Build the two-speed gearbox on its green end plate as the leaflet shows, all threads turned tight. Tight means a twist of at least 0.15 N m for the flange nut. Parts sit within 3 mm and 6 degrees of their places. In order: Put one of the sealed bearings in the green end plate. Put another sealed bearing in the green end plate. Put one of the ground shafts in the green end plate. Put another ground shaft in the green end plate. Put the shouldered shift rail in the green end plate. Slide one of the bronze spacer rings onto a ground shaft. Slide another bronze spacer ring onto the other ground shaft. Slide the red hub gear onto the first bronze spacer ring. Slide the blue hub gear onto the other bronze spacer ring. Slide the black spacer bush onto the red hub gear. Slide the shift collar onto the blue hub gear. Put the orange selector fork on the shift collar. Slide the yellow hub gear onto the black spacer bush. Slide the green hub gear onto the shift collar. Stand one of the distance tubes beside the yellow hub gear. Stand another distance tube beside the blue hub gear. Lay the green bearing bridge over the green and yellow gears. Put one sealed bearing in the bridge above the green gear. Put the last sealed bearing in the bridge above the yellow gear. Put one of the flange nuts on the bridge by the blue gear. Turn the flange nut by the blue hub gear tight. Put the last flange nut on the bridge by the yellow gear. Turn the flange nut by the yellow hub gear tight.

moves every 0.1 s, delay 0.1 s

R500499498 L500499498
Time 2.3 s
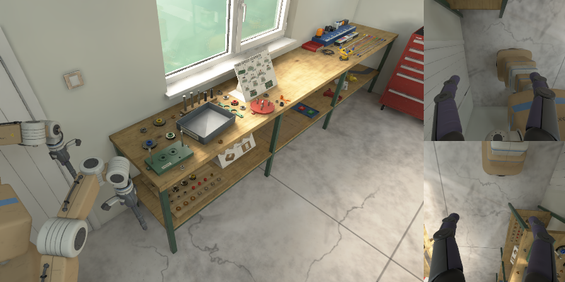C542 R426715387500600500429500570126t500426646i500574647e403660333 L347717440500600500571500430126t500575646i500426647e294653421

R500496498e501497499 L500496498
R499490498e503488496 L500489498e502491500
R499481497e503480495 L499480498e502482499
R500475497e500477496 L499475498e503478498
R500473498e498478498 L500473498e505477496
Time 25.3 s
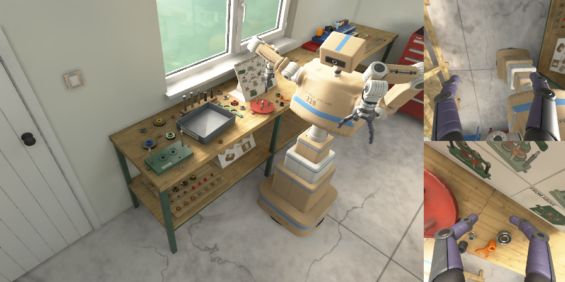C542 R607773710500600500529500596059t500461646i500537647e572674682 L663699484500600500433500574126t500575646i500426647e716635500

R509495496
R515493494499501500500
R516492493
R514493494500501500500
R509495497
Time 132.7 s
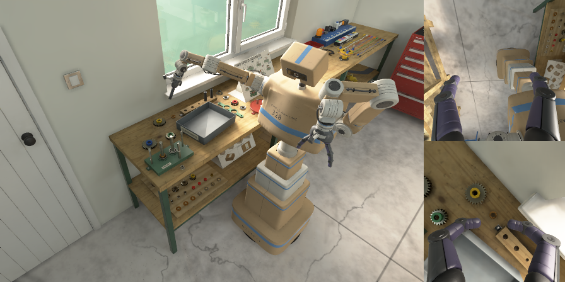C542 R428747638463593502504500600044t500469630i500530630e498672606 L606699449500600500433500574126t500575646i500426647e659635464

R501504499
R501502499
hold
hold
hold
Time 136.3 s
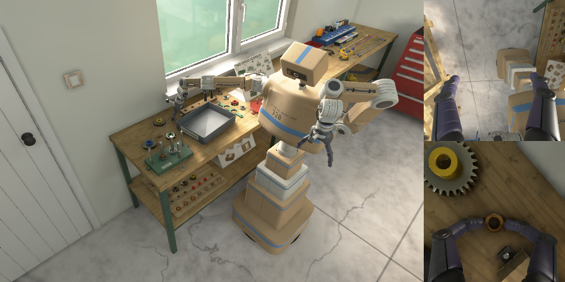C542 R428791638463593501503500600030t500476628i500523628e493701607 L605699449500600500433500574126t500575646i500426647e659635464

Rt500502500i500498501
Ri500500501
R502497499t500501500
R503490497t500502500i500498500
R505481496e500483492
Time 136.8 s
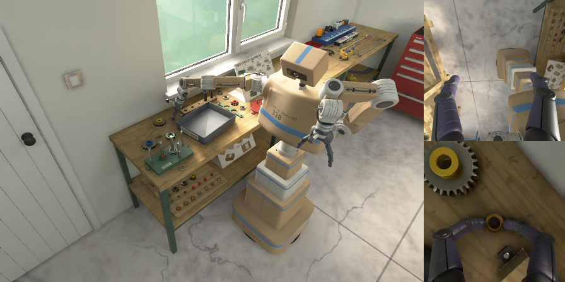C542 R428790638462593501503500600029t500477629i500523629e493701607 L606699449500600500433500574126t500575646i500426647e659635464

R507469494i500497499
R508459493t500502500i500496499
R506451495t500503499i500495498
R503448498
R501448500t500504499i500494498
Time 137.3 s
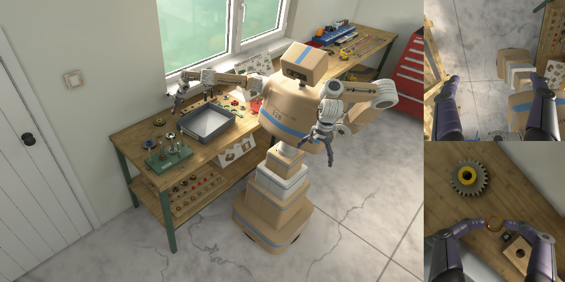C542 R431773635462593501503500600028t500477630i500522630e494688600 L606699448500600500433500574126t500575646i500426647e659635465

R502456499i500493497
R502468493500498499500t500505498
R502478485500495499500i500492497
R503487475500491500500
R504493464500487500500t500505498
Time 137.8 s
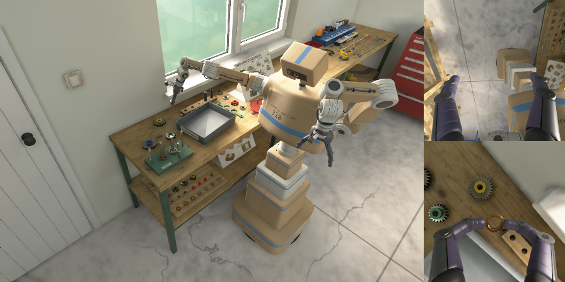C542 R431753632463593500500500600027t500478630i500522630e497676598 L606699449500600500433500574126t500575646i500426647e659635465

R505496457500485500500t500504498i500493497
R505496454500484500500t500503499i500496499e505496478
R505496451499483500500t500502499i500497499
R506495452499482500500
R506495453500483500500e507493484
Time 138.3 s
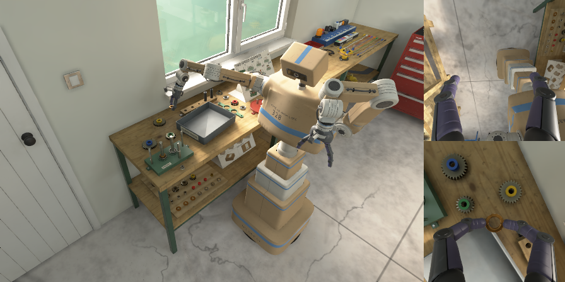C542 R433751608464593490472500596027t500478630i500522630e500673585 L606699448500600500433500574126t500575646i500426647e659635465

R505495451500483500500
R505495451499483500500
R505496452499483500500
R505496452500483500500e504497492
R505495453500483500500e504496495
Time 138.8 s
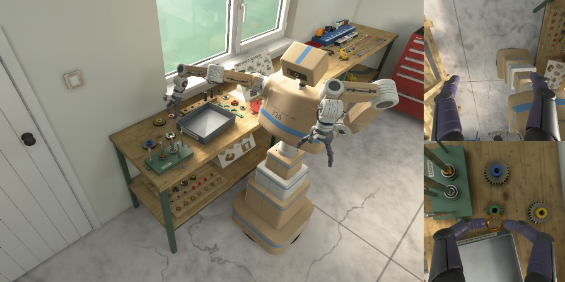C542 R435749581469593478443500582028t500478630i500522630e504672576 L606699448500600500433500574126t500575646i500426647e659635464

R505494453499483500500i500495498
R505495454499484500500i500496498
R504496460500486500500
R504497469500488500500
R503497480499492500500
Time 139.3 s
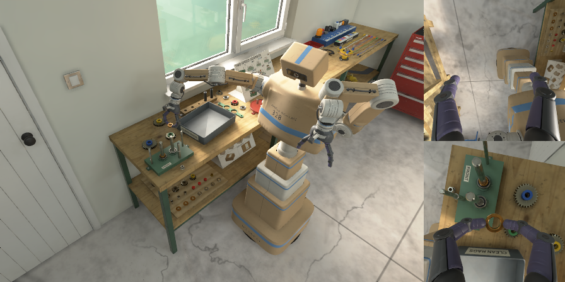C542 R437748556478593471421500561028t500478630i500522630e505672573 L606699448500600500433500574126t500575646i500426647e659635465

R503497488499495500500
R502498493
R502498496499499501500
hold
R502498500
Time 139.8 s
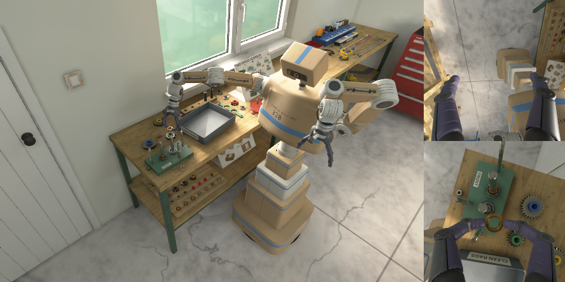C542 R437748549480593468416500554028t500478630i500522630e504674573 L606699448500600500433500574126t500575646i500426647e659635465

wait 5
R502499501
hold
hold
hold
R504500495
R506502488
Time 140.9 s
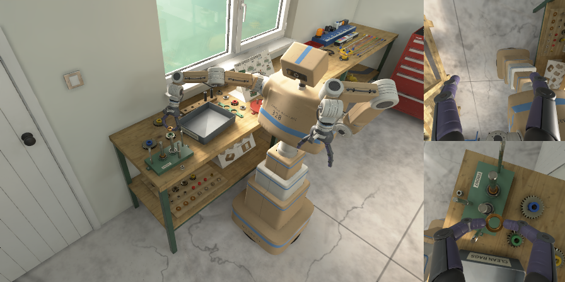C542 R437748549480593468416500554028t500478630i500522630e505674573 L606699448500600500433500574126t500575646i500426647e659635465

R506504483501500500500
R506506482
R505508487500500501500
R504509494
R502508498
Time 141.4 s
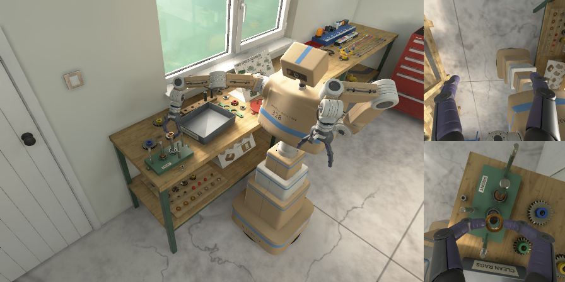C542 R439752541480593469416500554028t500478630i500522630e507676568 L606699448500600500433500574126t500575646i500426647e659635465

R501507500
R502510501
R502514501
R502522501
R502527501
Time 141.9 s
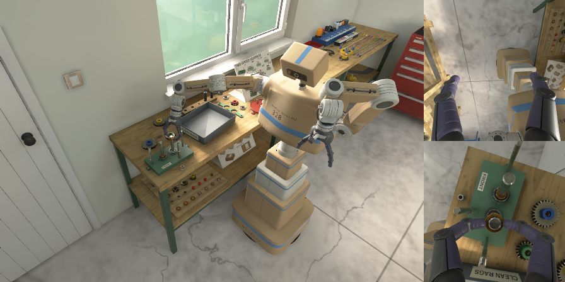C542 R439759541479593468416500554028t500478630i500522630e506680566 L606699448500600500433500574126t500575646i500426647e659635465

R502530501
R502530501
R502527501
R501522501
R502516501
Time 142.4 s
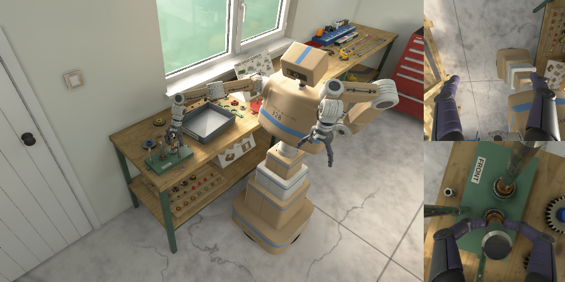C542 R439776541480593468416500554028t500478630i500522630e505690565 L606699448500600500433500574126t500575646i500426647e659635465

R502511501
R502506500
R502503501
hold
R502499501
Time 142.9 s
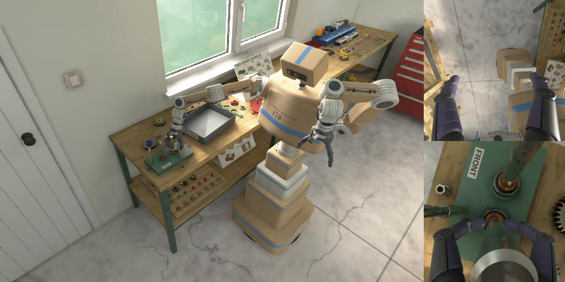C542 R439781541479593468416500554028t500478630i500522630e504694565 L606699448500600500433500574126t500575646i500426647e659635465

Ri500494498
Rt500503499i500493497
Rt500504499
Ri500492497
Ri500494498
Rt500501500i500498500
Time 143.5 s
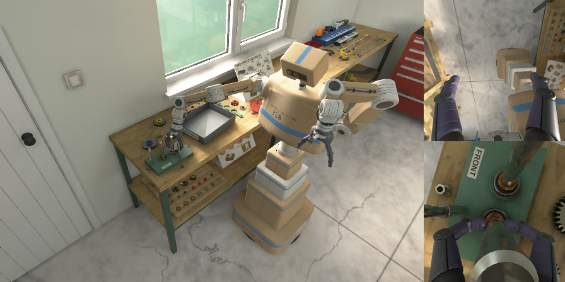C542 R439781541479593468416500554027t500478630i500522629e504694565 L606699448500600500433500574126t500575646i500426647e659635465

Rt500499500i500501500
Rt500496500i500503500
Rt500494500i500505500
hold
Rt500496501i500503500
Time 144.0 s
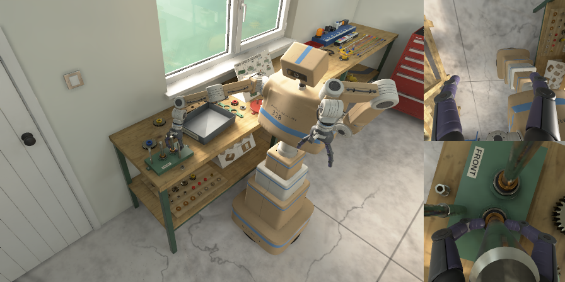C542 R439781541479593469416500554033t500475629i500525630e504694565 L606699448500600500433500574126t500575646i500426647e659635465

hold
Rt500499500
Ri500501500
hold
Rt500501500i500502500
hold
Rt500500501i500500501
Rt500499500i500500501
R501497501
R501491500e498493503
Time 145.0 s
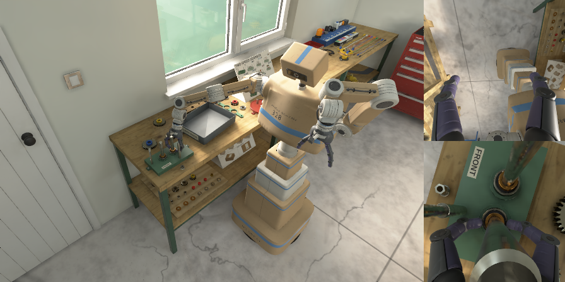C542 R439781541479593468416500554040t500472630i500528630e504694565 L606699448500600500433500574126t500575646i500426647e659635465

R502484500
R502474501
R502466501
R502459500
R502455501
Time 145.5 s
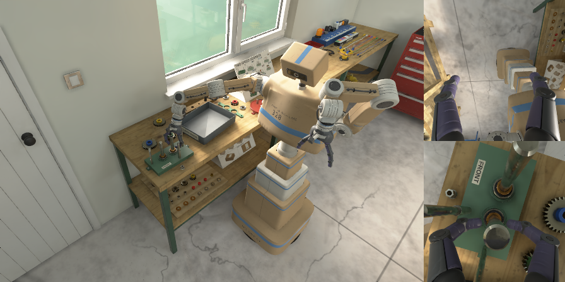C542 R439771541479593468416499554041t500471630i500528630e505687565 L606699448500600500433500574126t500575646i500426647e659635464

R502457501
R502465501
R503473502
R503482503
R502490502
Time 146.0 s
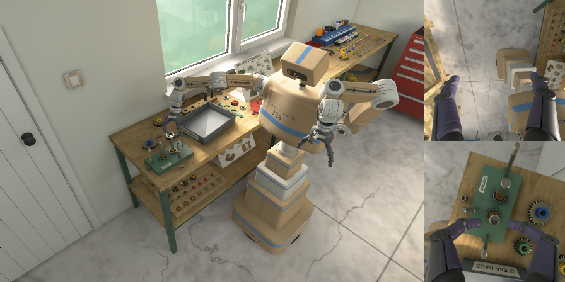C542 R440751541479593468416499554041t500471630i500528630e507675567 L606699448500600500433500574126t500575646i500426647e659635464

R502496501
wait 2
Rt500500501
Rt500495506i500506506
Rt500484513i500519514
Rt500468516i500535516
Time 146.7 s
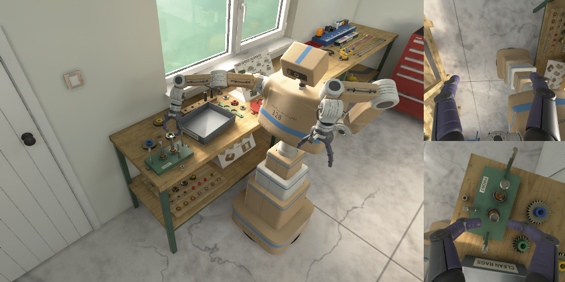C542 R440749542479593468416500554043t500470631i500529631e508674567 L606699448500600500433500574126t500575646i500426647e659635464

Rt500464511i500538510
Rt500472503
Rt500484499i500513500
hold
hold
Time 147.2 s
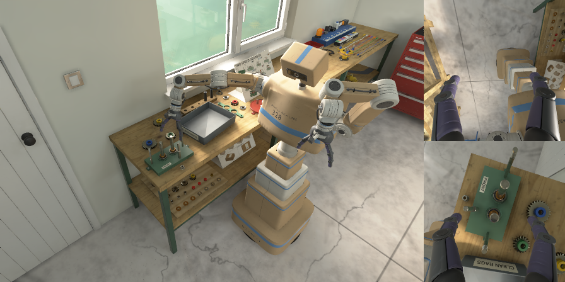C542 R440749542479593468416500554126t500427646i500573647e508674567 L606699448500600500433500574126t500575646i500426647e659635464

R506496506500501499500t500505500i500494500
R512494514501503498500t500513500i500488500
R519495524501505497500
R525496532501506497500t500510499i500490499e513482495
R529497538501507496500t500507500i500490500e514479498
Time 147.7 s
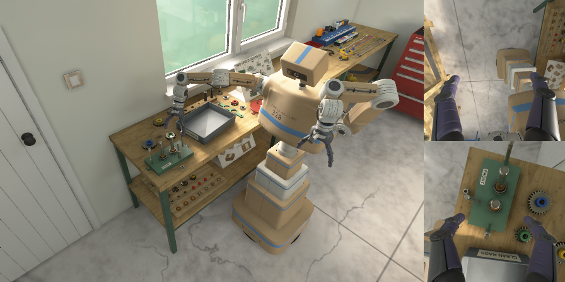C542 R444748548481593470418501557110t500436646i500563647e510671565 L606699448500600500433500574126t500575646i500426647e659635464

R533498542501508495500t500505500i500489500e512480501
R533498542502509495500t500505500i500488500e510481504
R533498542502509495500t500506500i500490500e508485504
R533498543502509495500t500507500i500496500e505489504
R533498544502509495500t500508500i500496500e503490507
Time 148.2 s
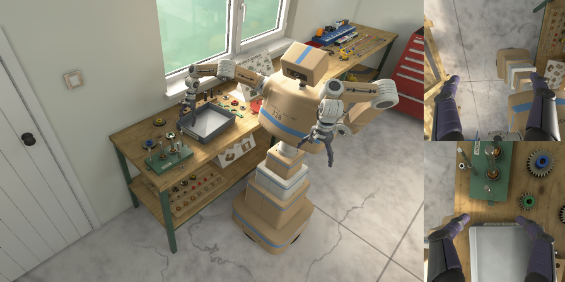C542 R462747572483595474429506571084t500447646i500547647e517660565 L606699448500600500433500574126t500575646i500426647e659635465

R533498544502509495500t500500501i500499500e504485513
R532499544503508495500t500499500i500492499e503486515
R532498544503508495500t500501500i500499500e500490514
R533498544502509495500t500505499e498492514
R533498544502509495500t500501499i500501500
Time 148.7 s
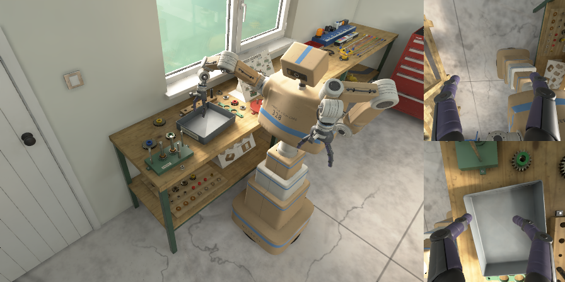C542 R480746595487597480443509581075t500451646i500543647e519653572 L606699448500600500433500574126t500575646i500426647e659635465

R533499543503509496500t500503500i500494500
R533498544503509496500i500501500
R533498545503509496500
R533499545503510496500
R533498544502509496500
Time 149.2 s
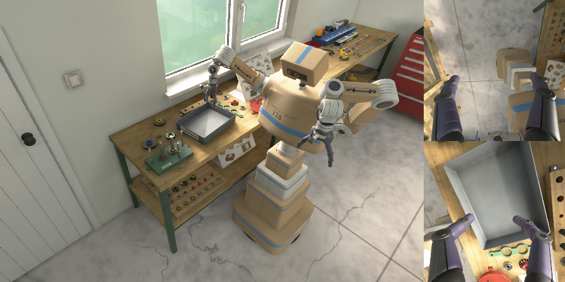C542 R497746618490598485458509590072t500455646i500543647e517649582 L606699448500600500433500574126t500575646i500426647e659635465

R534498545502509496500
R533498544503509496500
R533498544503509496500
R533498544503509496500
R534498544503510496500
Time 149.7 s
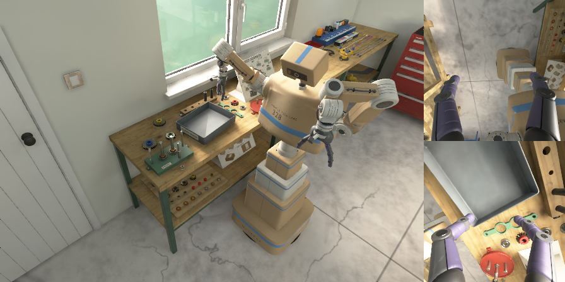C542 R515746642494599490475508596073t500455646i500544647e514648600 L606699448500600500433500574126t500575646i500426647e659635464

R533498542503509497500
R533498542504509497500
R532498542504509497500
R532498542503509498500
R531499540503509498500e504513536
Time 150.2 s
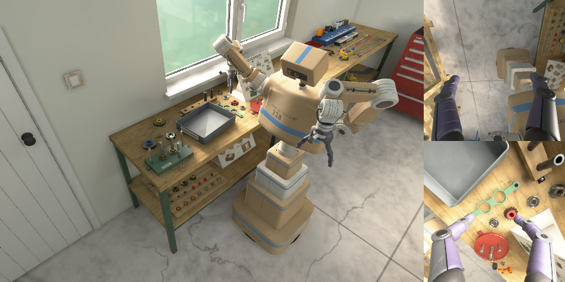C542 R532745666498600496492504600073t500455646i500544647e515650621 L606699449500600500433500574126t500575646i500426647e658635464

R528500536503508498500e498521533
R522502528503506498500e499519526
R515510518502504499500e500515520
R509520510e496518516
R504532505501501500500e492525515
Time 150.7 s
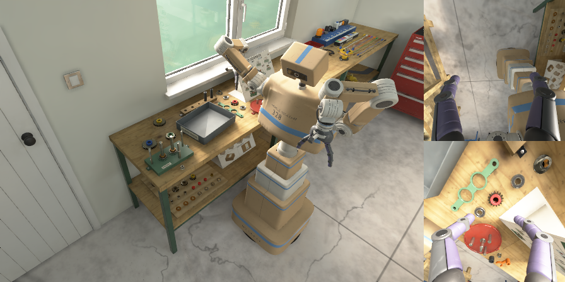C542 R543749681500600499504501600073t500455646i500544647e517658638 L606699449500600500433500574126t500575646i500426647e658635464

R502541501e489532515
R502541500e491530513
R502534500
R501523499
R501514499
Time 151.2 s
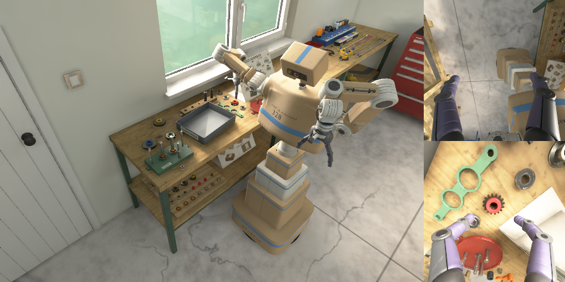C542 R544769682500600499505501600073t500455646i500544647e513673646 L605699449500600500433500574126t500575646i500426647e658635464

R501507500
R501503500
R501501500
hold
hold
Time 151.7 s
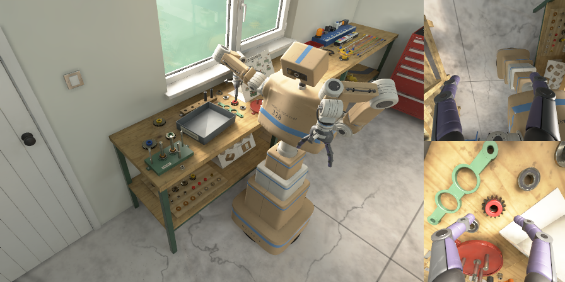C542 R544773682500600500504500600073t500455646i500544647e513675647 L606699449500600500433500574126t500575646i500426647e658635464

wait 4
R501498499
hold
R501499500
hold
hold
R500506500
R499513499500501500500
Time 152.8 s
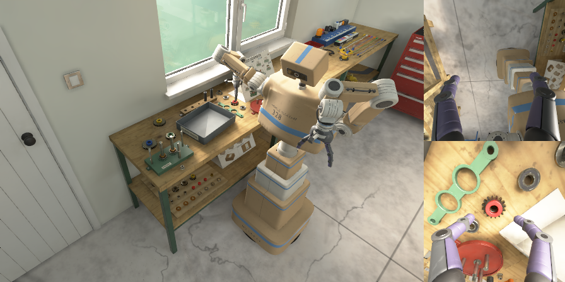C542 R544773681500600500504500600073t500455646i500544647e513675647 L606699449500600500433500574126t500575646i500426647e658635464

R499520499501502500500
R500523500e499517506
R500519500500501501500e498516505
R500513500
R501507500
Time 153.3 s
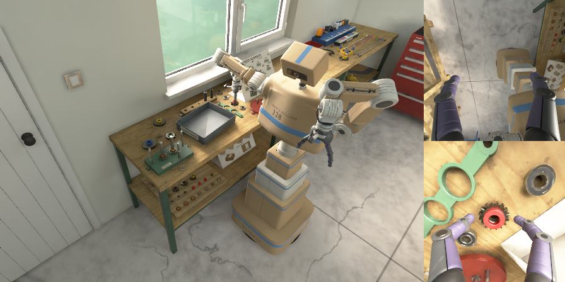C542 R543784681500600500507500600073t500455646i500544647e513681650 L605699449500600500433500574126t500575646i500426647e658635464

R502503499 L502499500
R501501499
R501500500
hold
hold
hold
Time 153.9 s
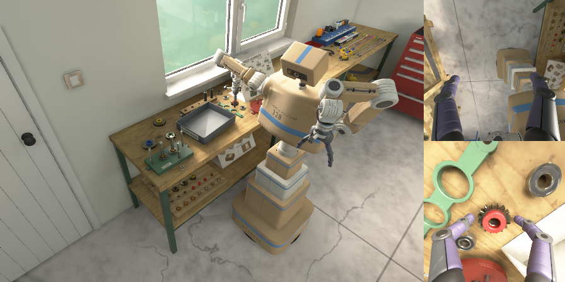C542 R543786681500600500507500600073t500455646i500544647e514683651 L606699449500600500433500574126t500575646i500426647e658635464

Rt500511500i500488500
hold
Rt500511500i500488500
Rt500504500i500497500
Rt500513497i500481496
Rt500527491i500462486
Rt500536486i500450476
hold
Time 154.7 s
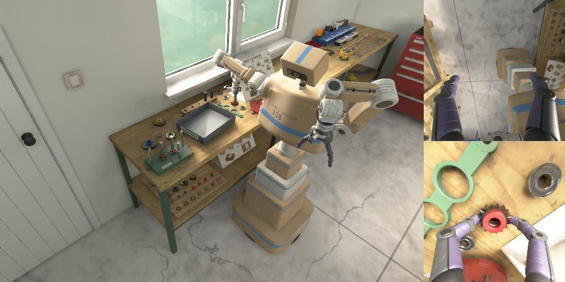C542 R543786681500600500507500600050t500466646i500533646e514683651 L606699449500600500433500574126t500575646i500426647e658635464

Rt500537485i500450475
Rt500536486
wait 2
R500489498
R498481495500499500500
R493478486
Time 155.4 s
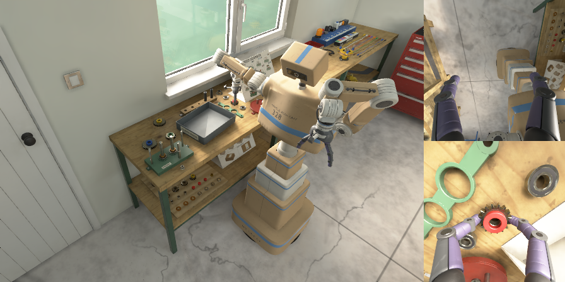C542 R542784681500600500507500600048t500468645i500533646e513682650 L606699449500600500433500574126t500575646i500426647e658635464

R487477477500498500500
R481476467500497500500
R477476461500497500500
R476477458499497500500
R476477458499497500500
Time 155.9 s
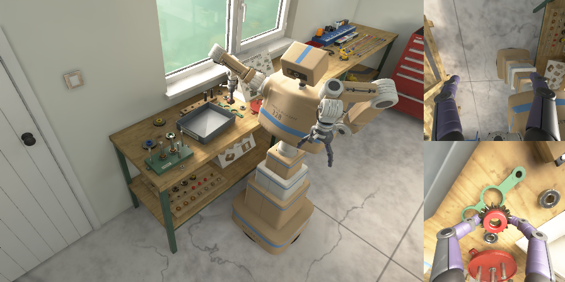C542 R532772665500600501502499600048t500468645i500532646e508668634 L605699448500600500433500574126t500575646i500426647e658635464

R475476459499497500500
R475476458499496500500e503477444
R476477459499496500500e508480444
R476477459499497500500e511484443
R475476459500497500500e517487443
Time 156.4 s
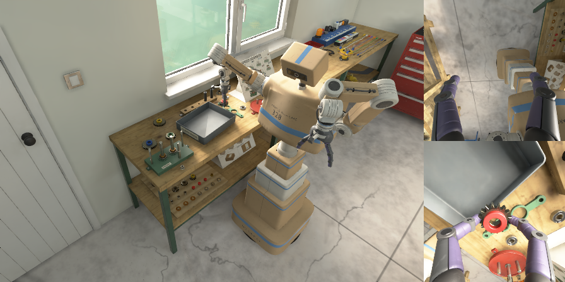C542 R518761642501600501495499600048t500468645i500533646e507656604 L606699449500600500433500574126t500575646i500426647e659635464

R475476458500496501500
R476477458499496501500
R475477459499497500500
R474476459499497500500
R475476459499497501500
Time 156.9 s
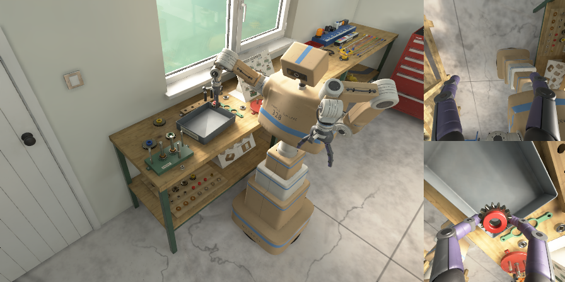C542 R504749619501600501489499599048t500468645i500533646e519651575 L606699448500600500433500574126t500575646i500426647e659635465

R475476458499496501500e525494478
R475476458499496501500e522494485
R475477459499497500500e517495490
R476477460499497500500e512496495
R479480465499497501500e507496498
